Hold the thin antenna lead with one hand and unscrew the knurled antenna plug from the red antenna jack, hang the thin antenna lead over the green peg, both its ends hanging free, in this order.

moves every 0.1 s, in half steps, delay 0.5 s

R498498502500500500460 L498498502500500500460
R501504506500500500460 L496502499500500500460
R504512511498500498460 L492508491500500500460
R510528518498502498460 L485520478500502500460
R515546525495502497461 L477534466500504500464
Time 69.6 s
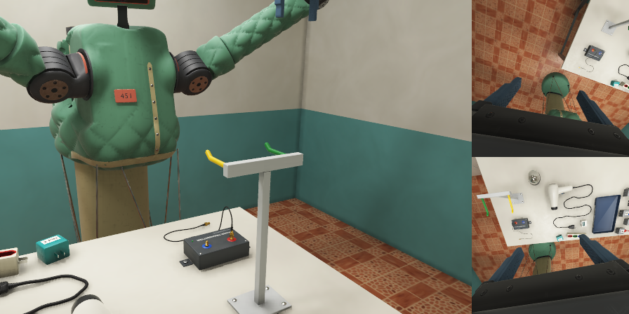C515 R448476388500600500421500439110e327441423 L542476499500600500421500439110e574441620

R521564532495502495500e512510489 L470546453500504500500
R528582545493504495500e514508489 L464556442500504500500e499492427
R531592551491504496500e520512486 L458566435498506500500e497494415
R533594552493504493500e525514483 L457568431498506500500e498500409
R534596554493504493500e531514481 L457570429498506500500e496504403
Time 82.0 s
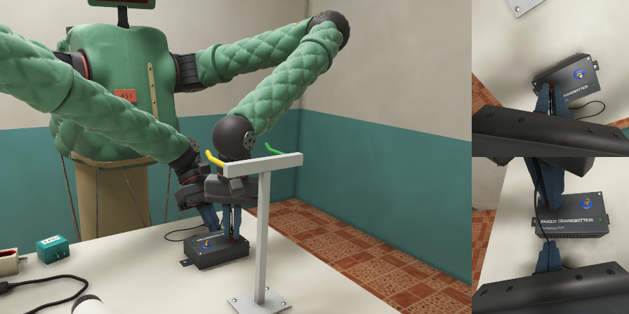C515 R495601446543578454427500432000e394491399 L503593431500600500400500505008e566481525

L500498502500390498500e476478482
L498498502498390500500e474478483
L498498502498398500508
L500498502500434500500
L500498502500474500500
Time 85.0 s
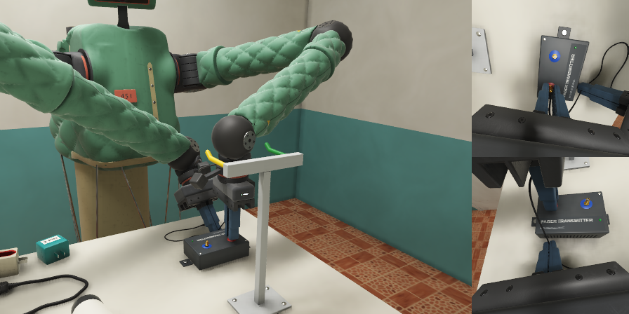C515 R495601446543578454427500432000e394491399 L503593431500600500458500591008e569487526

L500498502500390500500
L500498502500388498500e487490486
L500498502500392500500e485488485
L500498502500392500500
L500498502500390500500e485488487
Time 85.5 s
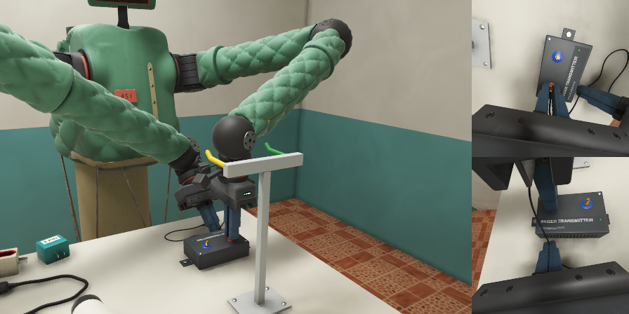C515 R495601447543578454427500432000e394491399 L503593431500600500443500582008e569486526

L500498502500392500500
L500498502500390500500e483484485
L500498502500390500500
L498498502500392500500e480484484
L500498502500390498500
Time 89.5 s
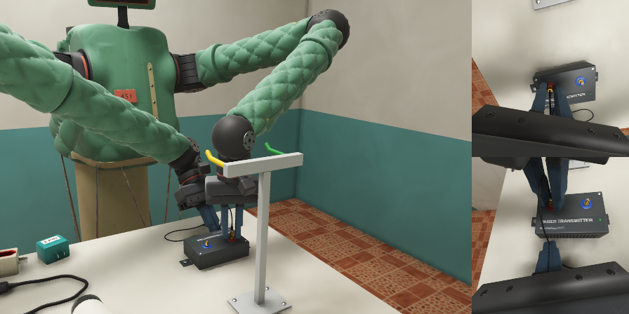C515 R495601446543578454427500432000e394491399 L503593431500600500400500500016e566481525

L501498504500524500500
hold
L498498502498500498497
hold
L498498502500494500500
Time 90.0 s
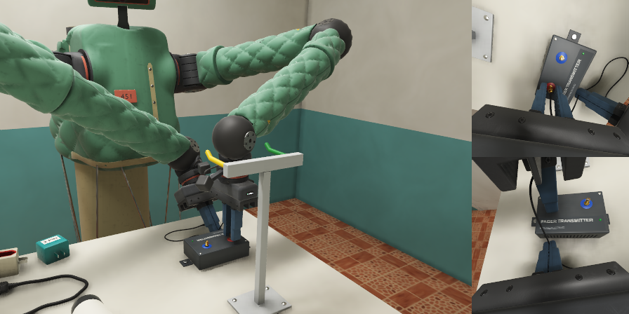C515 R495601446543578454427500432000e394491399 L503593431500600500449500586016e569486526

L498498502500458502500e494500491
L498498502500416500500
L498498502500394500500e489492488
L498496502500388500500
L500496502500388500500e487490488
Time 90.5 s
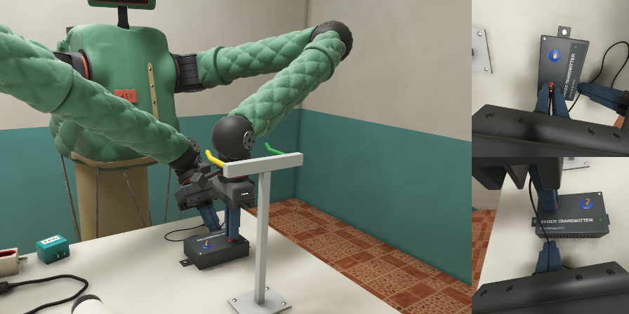C515 R495601446543578454427500432000e394491399 L503593431500600499458501591008e569487526

L500496502500392500500
L500496502500394500500e487492486
L500496502500390500500e485484487
L500496502498388500500e483484485
L500496502498392500500e483484487
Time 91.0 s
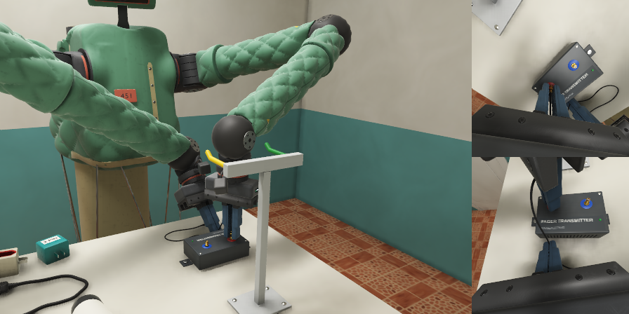C515 R495601446543578454427500432000e394491399 L503593431500600500404500528008e566481525

L500496502500392500500
L500496502500390500500e480484484
L500496502500390500500
L500498502500390500500e474478483
L500498502500404500508
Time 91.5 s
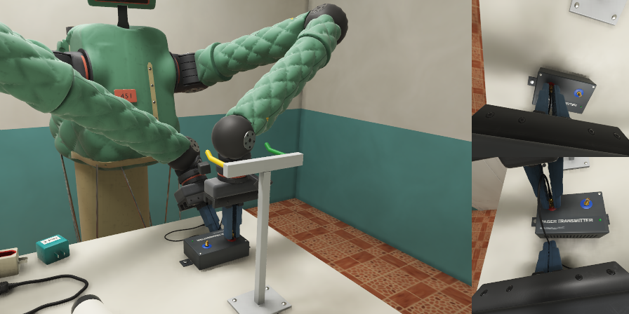C515 R495601447543578454427500432000e394491399 L503593431500600500421500439008e563476524

L500498502500444498500
hold
hold
L501496504498514500500
L499496504500556500500e516532499
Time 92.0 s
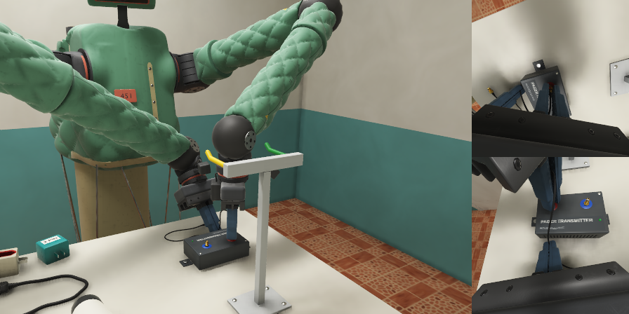C515 R495601447543578454427500432000e394491399 L503593431500600500521500402008e556466521

L498496502500594500500
L500496502500606500500e527550503
L503498504500608500500e520546500
L500498502500608500500
L498498502500608500500e518546500
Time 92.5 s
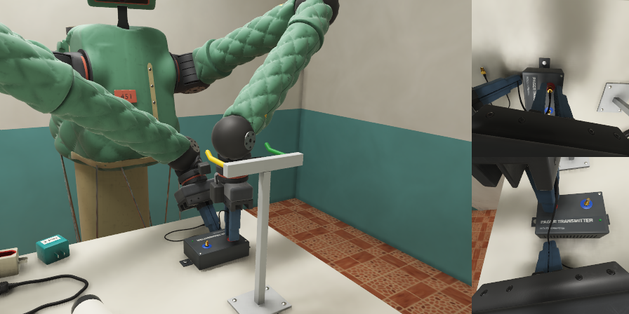C515 R495601446543578454427500432000e394491399 L503593431500600500532500405016e556465521

L498496502500608500500e514538499
L498498502500610500500
L501498504500610500500e515540501
L500498502500608500500
L500496502500608500500e510536498
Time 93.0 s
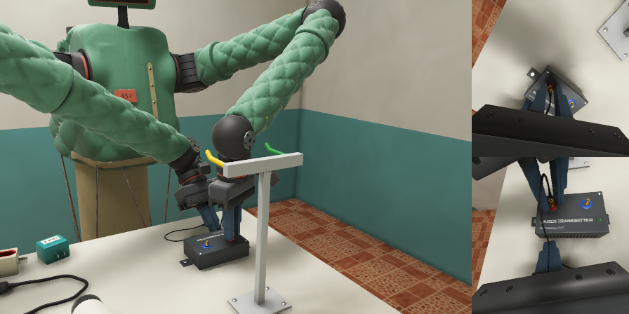C515 R495601446543578454427500432000e394491399 L503593431500600500431500427016e563476524

L498498502500610500500e507534496
L500498502500610500500e508530498
L500498502500610500500
L500496502500586500492e506524499
L501498504500538500500
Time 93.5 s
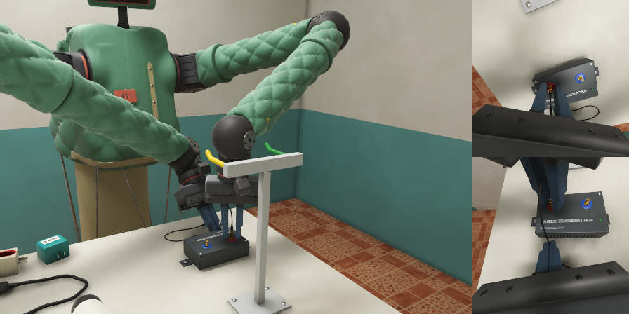C515 R495601446543578454427500432000e394491399 L503593431500600500401500512016e567482525

L498496502
hold
L498498502500500500497
hold
L498498502500476500500
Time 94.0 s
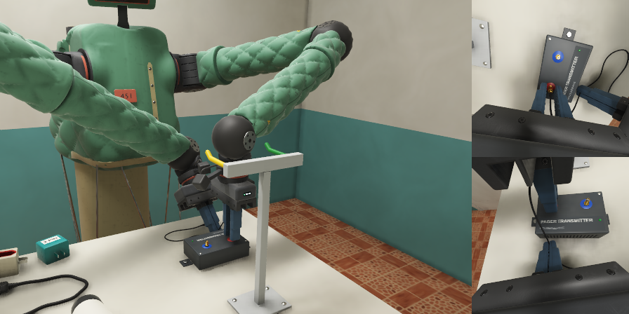C515 R495601446543578454427500432000e394491399 L503593431500600500454500589016e569487526

L498498502498430500500e494502491
L498498502498400500500
L498498502500392500500e489494488
L498498502500392500500
L498498502500392500500e487490488
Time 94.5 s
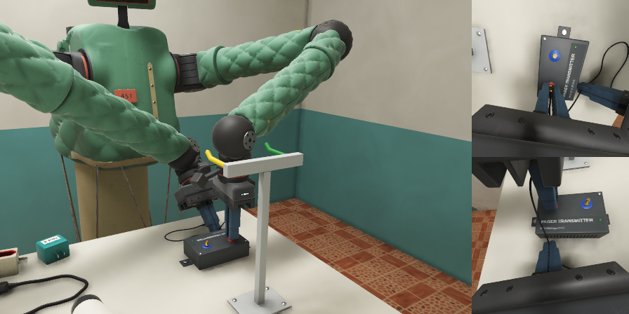C515 R495601446543578454427500432000e394491399 L503593431500600500456500590008e569487526

L500498502500390500500e485486487
L500498502500392500500
L500498502500392500500e485488487
L500498502500392500500
L500498502500392500500e483484485
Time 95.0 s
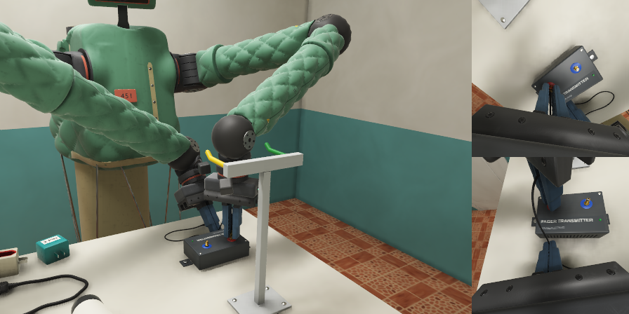C515 R495601446543578454427500432000e394491399 L503593431500600500401500516008e566481525

L500498502498390500500
L500498502498390498500e478482484
L500498502500392500500e476480482
L500498502500394500500
L500498502500428500500
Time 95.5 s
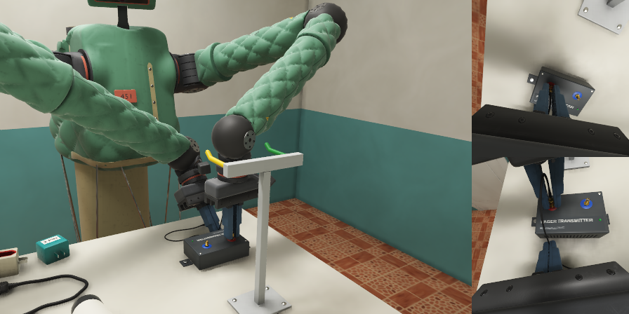C515 R495601446543578454427500432000e394491399 L503593431500600500436500423008e562474523

L500498502500470500500
hold
hold
L500498502500502500508
hold
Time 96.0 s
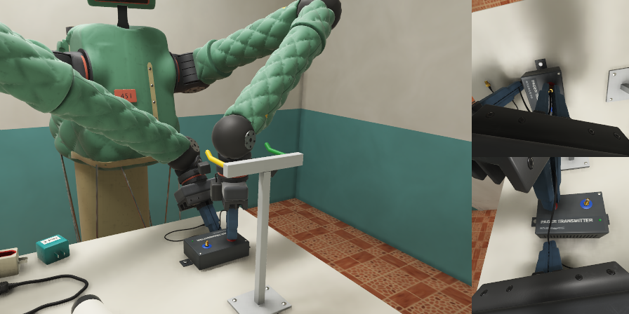C515 R495601446543578454427500432000e394491399 L503593431500600500523500403008e557467521

hold
hold
L501496504498502500500
L501496504498538500500e507522496
L500496502500582498500
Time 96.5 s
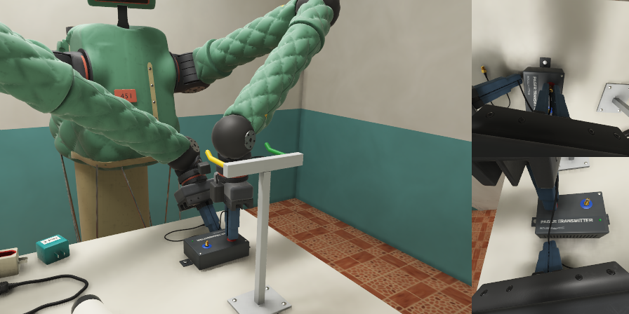C515 R495601446543578454427500432000e394491399 L503593431500600500536500407016e557466521

L500496502500604498500e523546501
L501498504500608500500
L498498502500610500500e520548500
L500498502500608500500
L498496502500610500500e514538499
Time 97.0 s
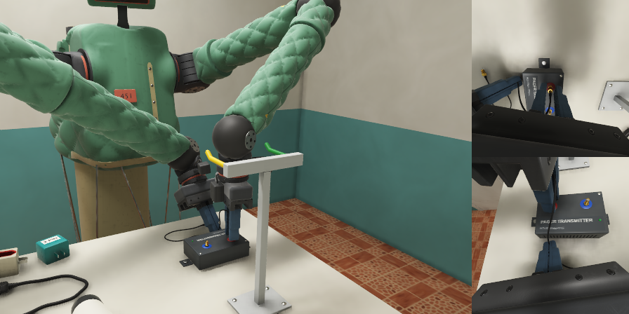C515 R495601446543578454427500432000e394491399 L503593431500600500515500401016e558468522

L499498504500608500500
L500496502500608500500e514542499
L500498502500610500500e509538496
L500498502500610500500
L498498502500610500500e510536498
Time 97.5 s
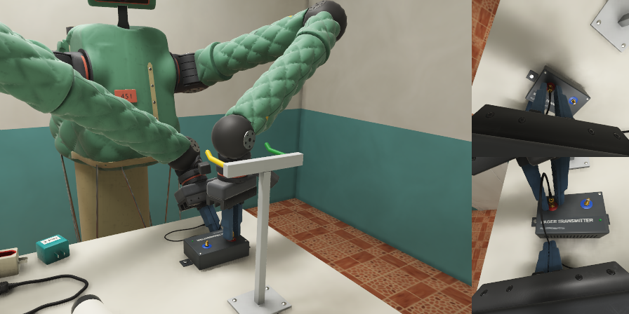C515 R495601446543578454427500432000e394491399 L503593431500600500429500429016e563476524

L498498502500608500500
L500496502500608498500e505528497
L500498502500600500492
L499498504500560500500
L501498504
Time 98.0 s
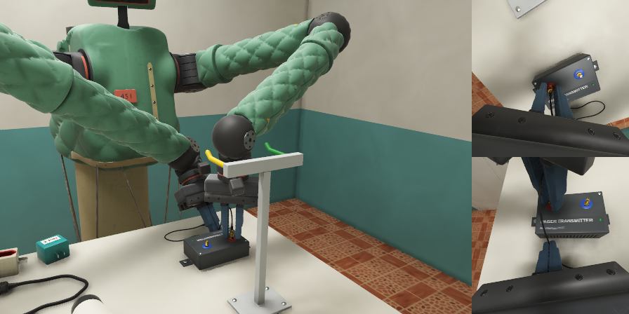C515 R495601446543578454427500432000e394491399 L503593431500600500403500525016e567483525

hold
L498496502500490500497
L498496502500450500500e492498489
L498496502498410500500
L498496502500394500500e490490490
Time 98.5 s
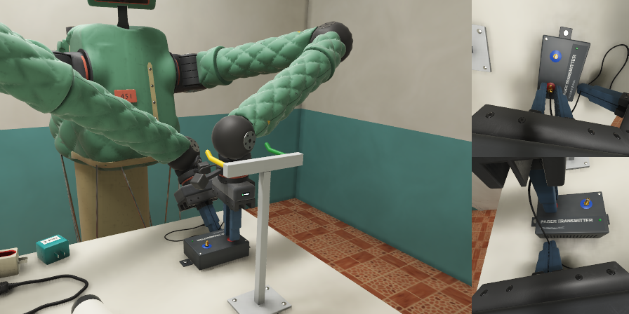C515 R495601446543578454427500432000e394491399 L503593431500600500458500591008e569488526

L500496502500390500500
L500496502500390500500e487488488
L500496502500392500500
L500496502500390500500e485488485
L500496502500392500500
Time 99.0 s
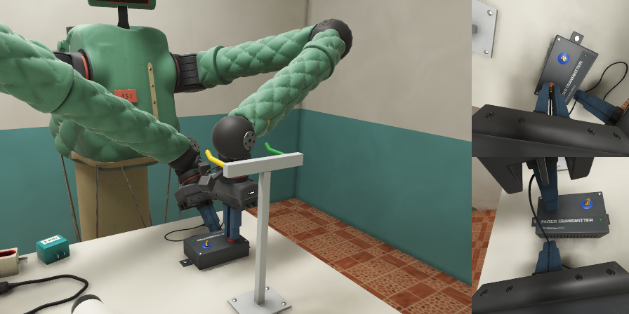C515 R495601447543578454427500432000e394491399 L503593431500600500428500570008e569486526

L500496502500390500500e485486487
L500496502500392500500
L500496502500390498500e480484484
L500496502500392498500
L500496502500390500500e478480484
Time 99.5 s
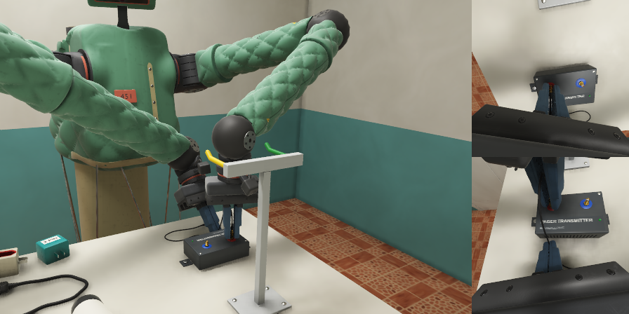C515 R495601446543578454427500432000e394491399 L503593431500600500404500473008e565479524

L500496502498392500500
L500496502500410498508e478484484
L500496502500454500500
hold
hold
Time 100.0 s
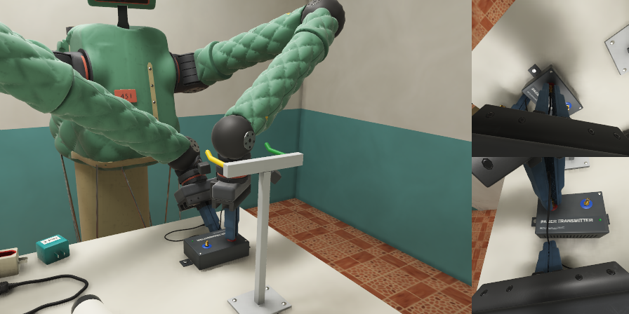C515 R495601446543578454427500432000e394491399 L503593431500600500476500403008e561472522

L501496504500522498500
L499496504500564498500e514532497
L498496502500596500500e523544501
L500498502500606500500e525548503
L500498502500612500500e523548503
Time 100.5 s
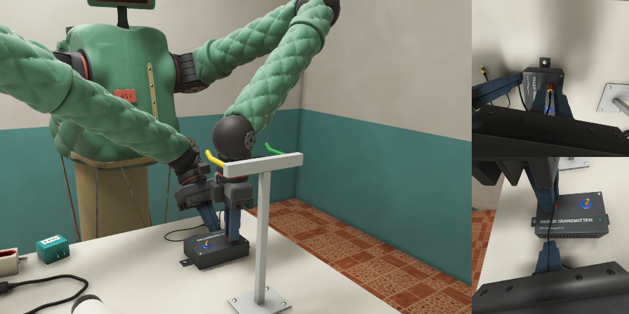C515 R495601446543578454427500432000e394491399 L503593431500600500536500407016e557466521

L501498504500610500500e518546500
L500496502500610500500
L498498502500610500500e516542501
L500498502500610500500
L500496502500610500500e512536500
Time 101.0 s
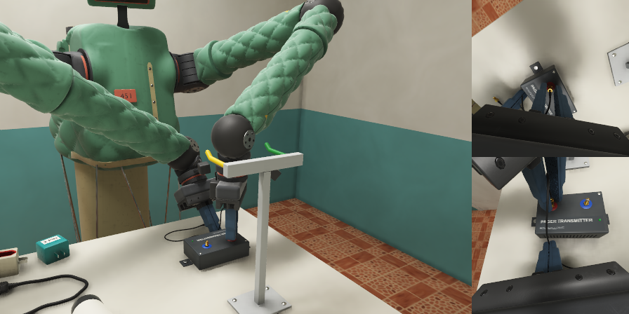C515 R495601446543578454427500432000e394491399 L503593431500600500473500404016e561472522

L501498504500608500500
L498498502500608500500e507534496
L498500502500608500500
L500496502500608500500e505530497
L500496502500608500492
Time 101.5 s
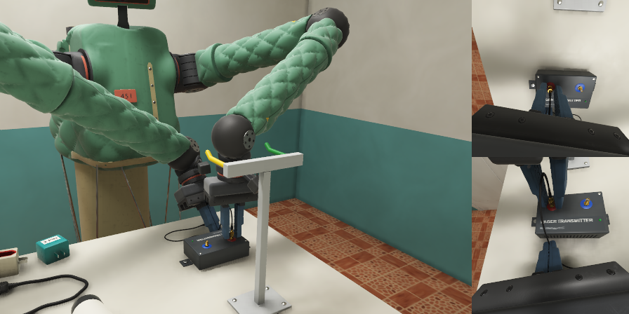C515 R495601446543578454427500432000e394491399 L503593431500600500401500485016e566481525

L498496502500578498500e503522495
L499498504500532500500
L498496502500506500497
L498496502500500500500
hold
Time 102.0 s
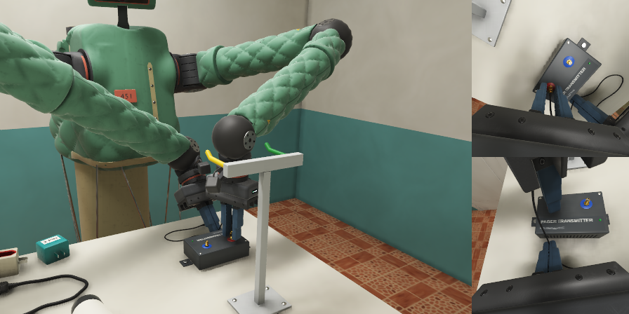C515 R495601446543578454427500432000e394491399 L503593431500600500429500571016e569486526

L498496502498498500500
L498496502500466500500
L498496502500422500500e492498489
L498496502500398500500e490490490
L498496502500390500500e490490490
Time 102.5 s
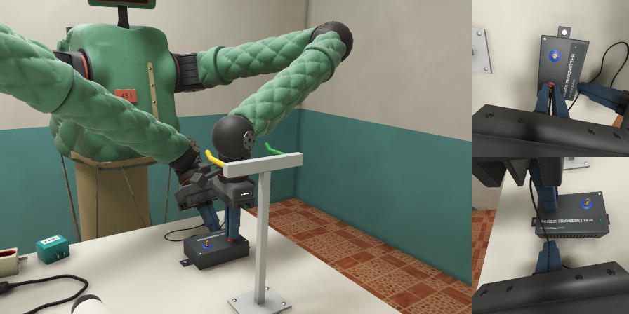C515 R495601446543578454427500432000e394491399 L503593431500600500458500591008e569488526

L500496502500390500500e490492490
L500496502500390500500e490490490
L500496502500390500500
L500496502498390500500e487488488
L500496502498390500500
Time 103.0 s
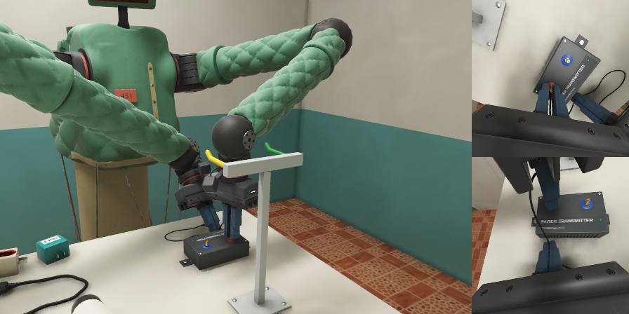C515 R495601447543578454427500432000e394491399 L503593431500600500421500561008e568485526

L500496502500392500500e485486489
L500496502500390500500
L500496502500390500500e481482486
L500496502500392500500
L500496502500392498500e476480482
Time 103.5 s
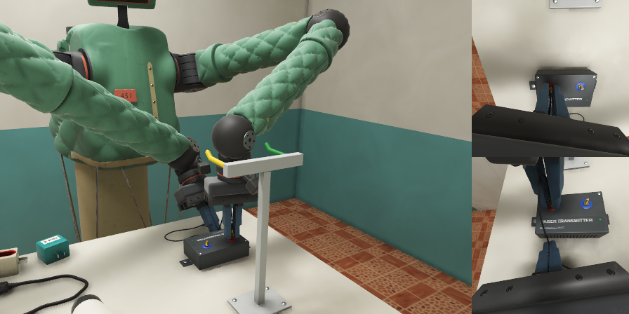C515 R495601447543578454427500432000e394491399 L503593431500600500412500452008e565478524

L500496502500398498500
L500496502500438500500e485492487
hold
hold
L500496502498500498500
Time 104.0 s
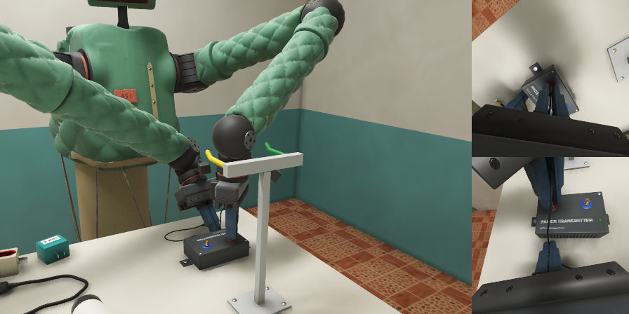C515 R495601446543578454427500432000e394491399 L503593431500600500487500401008e560471522

hold
L500496502500500500500
hold
L500496502500500500508
hold
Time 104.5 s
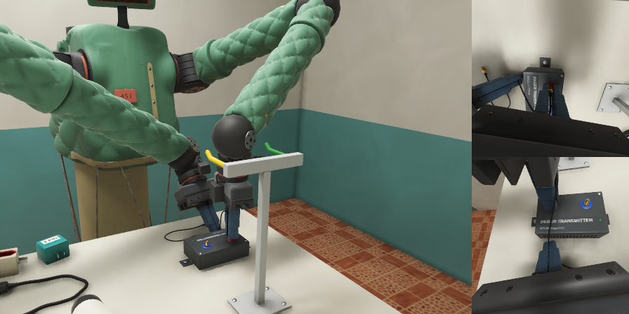C515 R495601446543578454427500432000e394491399 L503593431500600500535501406008e557466521

hold
hold
L501498504500508500500
L499498504500548500500
L498498502500588500500e523544501
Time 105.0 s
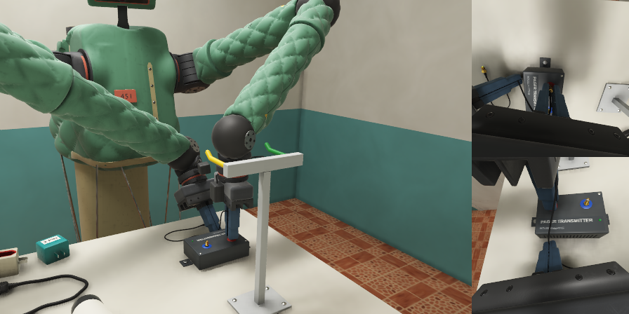C515 R495601446543578454427500432000e394491399 L503593431500600500536500407008e557466521

L500498502500604500500
L500496502500610500500e523546503
L501498504500610500500e521544504
L500496502500608500500e516540501
L498498502500608500500
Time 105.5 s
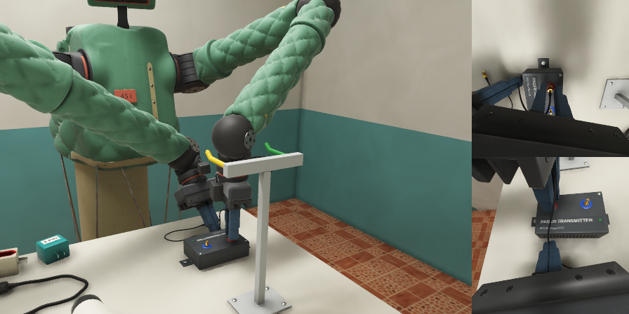C515 R495601446543578454427500432000e394491399 L503593431500600500512500401016e559470522

L498498502500608500500e514540499
L501498504500608500500
L500496502500612500500e510534500
L498498502500610500500
L498498502500608500500e508530498
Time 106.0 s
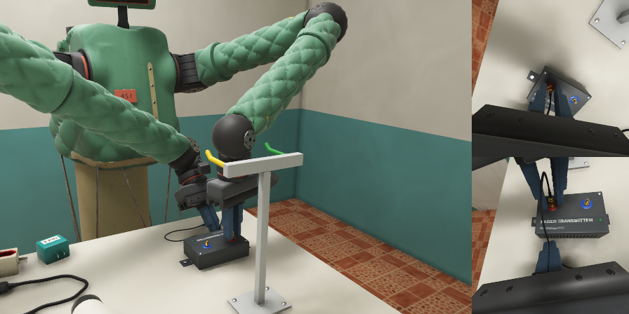C515 R495601446543578454427500432000e394491399 L503593431500600500427500432016e564476524

L501498504500610500500
L500496502500610500500e508530498
L500498502500590500492
L498498502500550500500
L498498502
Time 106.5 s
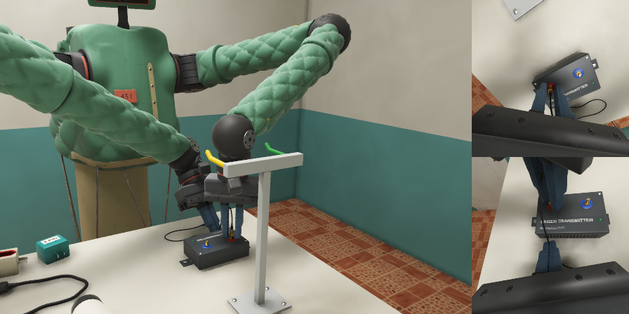C515 R495601446543578454427500432000e394491399 L503593431500600500404500529016e567484525

L498496502500502500497
hold
hold
L498496502498482500500
L498496502498440500500e492500489
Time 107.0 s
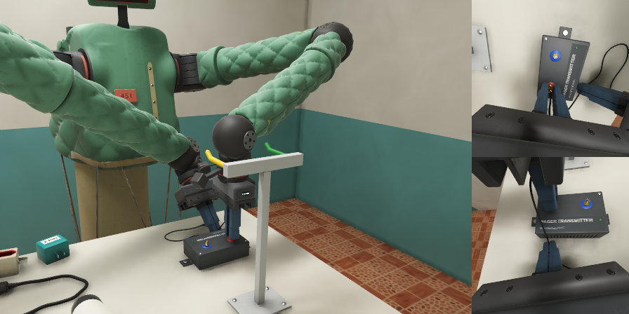C515 R495601446543578454427500432000e394491399 L503593431500600500458500591008e570488526

L498496502500404500500
L498496502500392500500e487490486
L500496502500390500500
L500496502500388500500e487488488
L500496502500390500500
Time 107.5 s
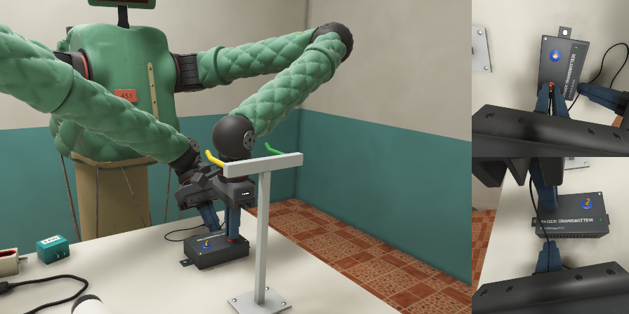C515 R495601446543578454427500432000e394491399 L503593431500600500453500589008e570488527

L500496502500392500500e487490488
L500496502498390500500
L500496502498390500500e485486487
L500496502500390500500
L500496502500390500500e480482484
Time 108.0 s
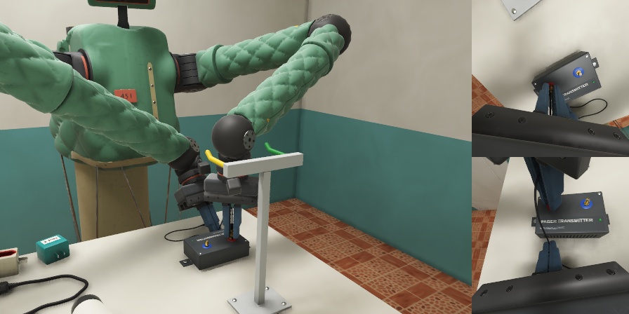C515 R495601446543578454427500432000e394491399 L503593431500600500400500510008e567482525

L500496502500388500500
L500494502500392500500e479478486
L500490502500392500500
L500490502500418498500
L500490502498466498500
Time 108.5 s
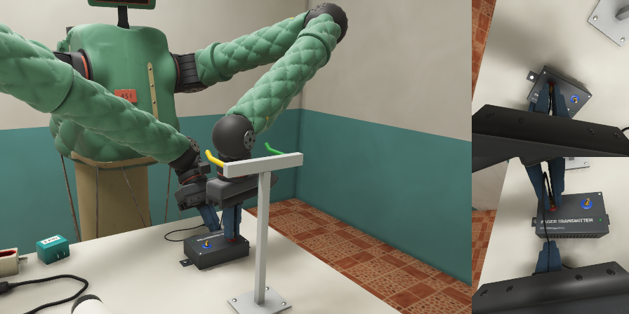C515 R495601446543578454427500432000e394491399 L503593431500600500450500413008e562474523

hold
L500490502500500500500
hold
L501496504
hold
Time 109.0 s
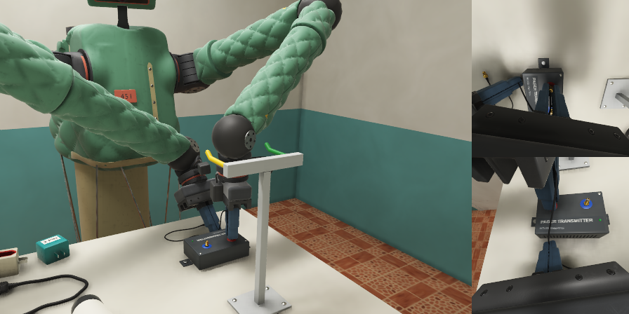C515 R495601446543578454427500432000e394491399 L503593431500600500535500406008e558467521

hold
hold
hold
L498496502500500500508
hold
hold
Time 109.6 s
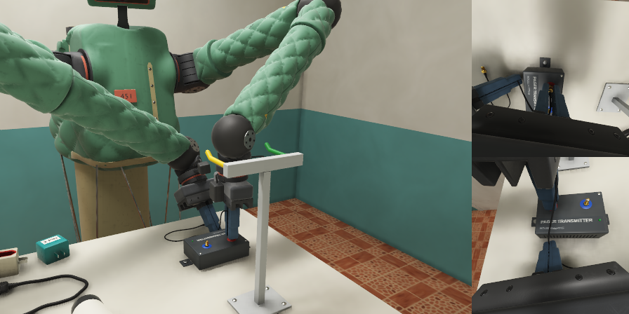C515 R495601446543578454427500432000e394491399 L503593431500600500536500407008e558467521

L501498504
L501498504500522500500
L500496502500564500500e516534501
L500496502500596500500
L500496502500608500500e520546500
L501500504500608500500
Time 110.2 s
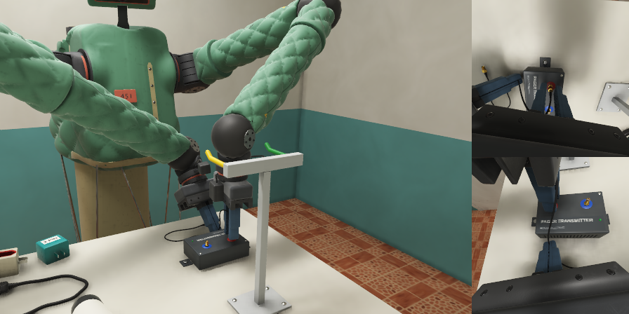C515 R495601447543578454427500432000e394491399 L503593431500600500536500407016e558467521

L500498502500608500500e518546500
L498500502500610500500e514540499
L500496502500610500500
L500496502500608500500e512538500
L500498502500610500500
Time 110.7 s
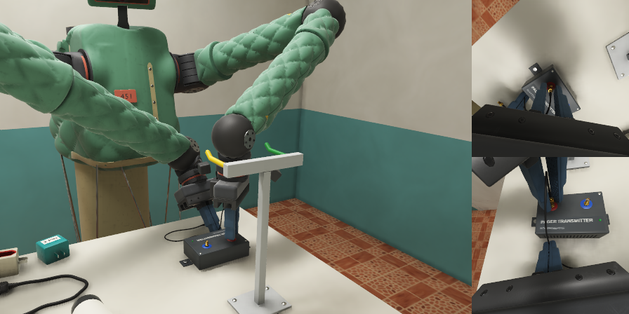C515 R495601446543578454427500432000e394491399 L503592431500600500463500407016e562473523

L498498502500610500500e510534498
L498498502500610500500
L500498502500610500500e508530498
L500498502500608500500
L501496504500610500492e506528499
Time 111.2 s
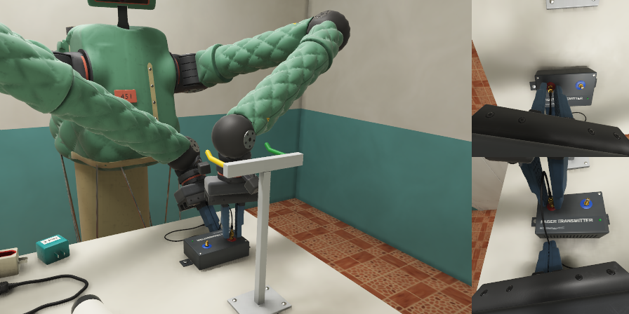C515 R495601446543578454427500432000e394491399 L503593431500600500401500485016e566481525

L501498504500576500500
L498496500498530500500
L498496500500506500497
L498496502500500500500
hold
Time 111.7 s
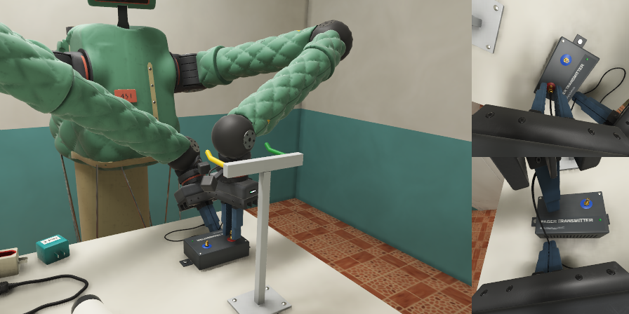C515 R495601446543578454427500432000e394491399 L503593431500600500438500578016e569487526

hold
L498496502500466500500
L498496502500422500500e492498489
L498496500500396500500
L498496500500390500500e489492488
